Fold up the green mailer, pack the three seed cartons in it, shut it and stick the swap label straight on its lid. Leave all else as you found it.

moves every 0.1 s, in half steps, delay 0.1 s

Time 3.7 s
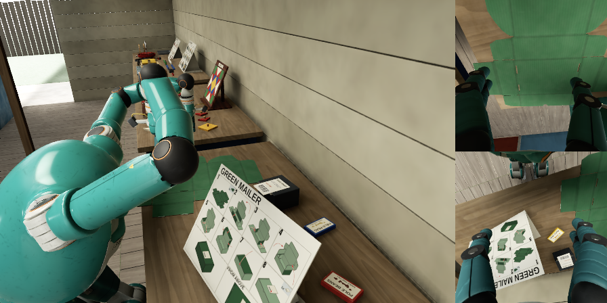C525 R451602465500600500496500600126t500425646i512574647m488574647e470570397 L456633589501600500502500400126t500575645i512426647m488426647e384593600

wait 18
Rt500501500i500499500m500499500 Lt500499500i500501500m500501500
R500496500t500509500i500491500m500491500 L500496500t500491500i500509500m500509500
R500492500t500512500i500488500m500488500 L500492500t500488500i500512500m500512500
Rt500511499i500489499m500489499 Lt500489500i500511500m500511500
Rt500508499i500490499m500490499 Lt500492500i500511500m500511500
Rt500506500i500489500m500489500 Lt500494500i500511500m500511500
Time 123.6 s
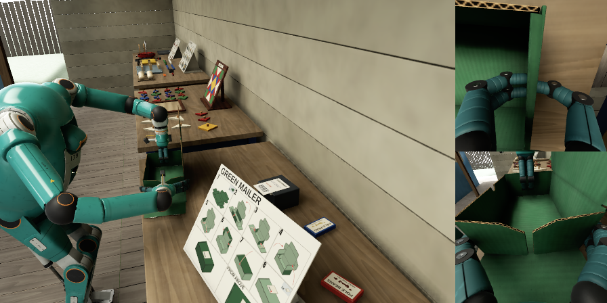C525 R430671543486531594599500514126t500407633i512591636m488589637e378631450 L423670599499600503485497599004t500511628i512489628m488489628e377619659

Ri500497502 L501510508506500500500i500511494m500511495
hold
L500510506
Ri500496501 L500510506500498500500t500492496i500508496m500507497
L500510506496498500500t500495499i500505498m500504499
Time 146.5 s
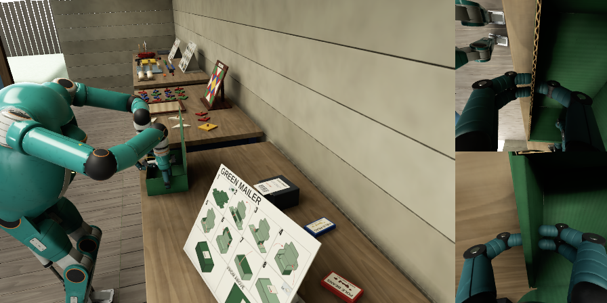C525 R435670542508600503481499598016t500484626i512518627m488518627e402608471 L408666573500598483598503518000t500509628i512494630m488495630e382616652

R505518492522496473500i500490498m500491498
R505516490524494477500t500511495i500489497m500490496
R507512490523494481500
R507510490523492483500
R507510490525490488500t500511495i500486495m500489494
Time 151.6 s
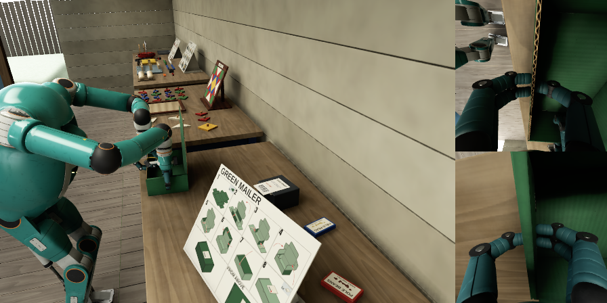C525 R435672540501600491482509598006t500490627i512514631m488514632e404606476 L408666573500598483598503518000t500509628i512494630m488495630e382616652

R524502504 L524502508
R544502507 L543502511
R557502510i500499500 L557504512
R565502512 L565504512
R559502512 L559504512
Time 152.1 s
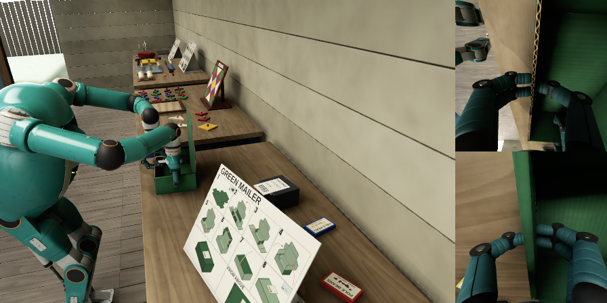C525 R445672542501600491482509598006t500490627i512514631m488514632e406606482 L418666575500599483598503518000t500509629i512495630m488495630e383614651

R546502507 L546504509
R528502504 L530504506
R512502501
R504502500
hold
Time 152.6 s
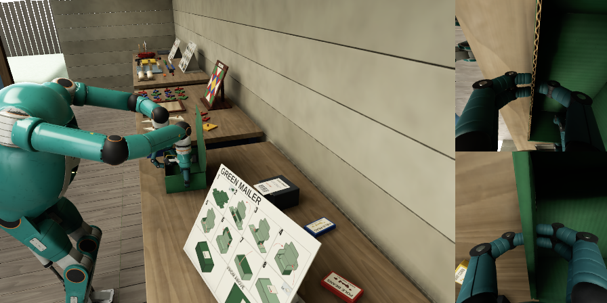C525 R453672543501600491482509598006t500491628i512514632m488514632e407605489 L426666576500599483598503518000t500509629i512495630m488495630e385613648

hold
Rt500501500i500499500m500499500 Lt500493496i500506496m500506496
Rt500499500i500501500m500501500 Lt500501500i500501500m500501500
Rt500498500i500502500m500502500 Lt500502500i500499500m500498500
Rt500497500i500503500m500503500 Lt500503500i500497500m500497500
Rt500496501i500504500m500504500 Lt500504500i500496500m500496500
Rt500496500 Lt500508500i500490500m500490500
Rt500496500i500501499m500501499 Lt500505500m500492500
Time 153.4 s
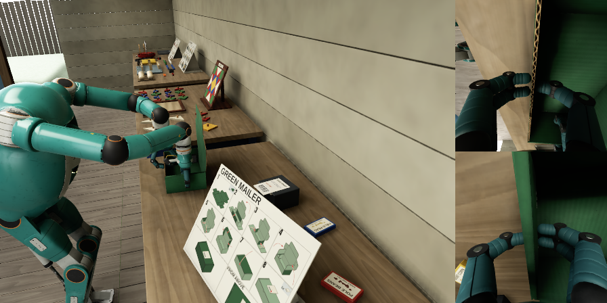C525 R453672543501600491482509598014t500487628i512518632m488518633e407605489 L427667577500599483598503518006t500514629i512491630m488491630e385613648

Rt500496501
hold
Rm500499499 Lt500500501
hold
hold
R502474502510498501500t500497501i500502500m500502500e501484482 L502480500500498498500t500502500i500498500m500497500
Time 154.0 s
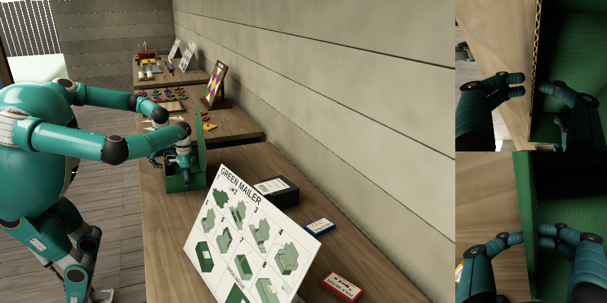C525 R453672543501600491482509598018t500482629i512518631m488518631e407605489 L427666576500599483598503518017t500518630i512483630m488484630e385613648

R504444502518498503500t500495501i500504500m500504500 L502456500500496494500t500504500i500496501m500495501
R504418498514500503500t500495500 L500428502502492494500t500505500i500494501m500494501
R498408498506498500500 L495414508502484498500t500503500i500497500m500496500
R482402497500492494500t500497500i500503500m500503500 L489414521504456498500t500504500i500496500m500496500
R462402494501482488500t500497500i500503500 L480426537506426498500
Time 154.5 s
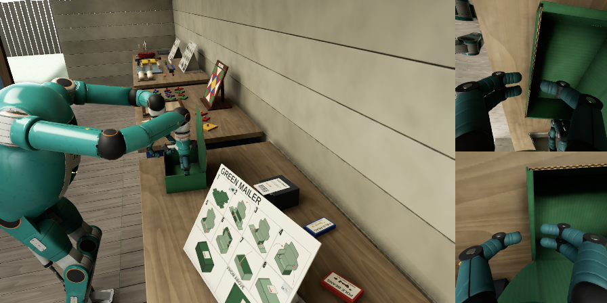C525 R453654543501600500480500598027t500477629i512522631m488522631e407598484 L426650578505599484596500529027t500523630i512478631m488478631e387606650

R445408488501474484500t500497500i500503500m500503500e488452443 L475438542504412498500t500503500i500497500m500497500e490464531
R435412484499468480500t500497500i500503500m500503500 L475442544502410498500t500503500i500497500m500497500
R435414480499466478500 L475442548500410498500e486448535
R439412478497468480500t500498500i500502499m500503499 L477438553498410498500t500502500i500498500m500498500e481440541
R444410472495470480500i500502500 L476430555492410493500e473430546
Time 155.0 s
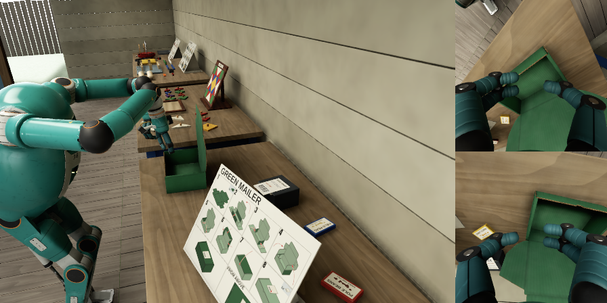C525 R440631540517598503457505590035t500473629i512526631m488525631e404585469 L420634589515599494552498586035t500527630i512475631m488474631e384595659

R446412468493472478500t500498500i500502500 L476430555489410489500t500501500i500498500m500499500e465434550
R448422467491476479500m500501500 L476432555485412485500t500501500i500499500e459448547
R458436469491480481500 L479434553483412481500t500501500i500499500m500499500e459460541
R477466480495488490500 L479442551483416479500t500501500e460466537
R492490493 L481452545485426481500e464470530
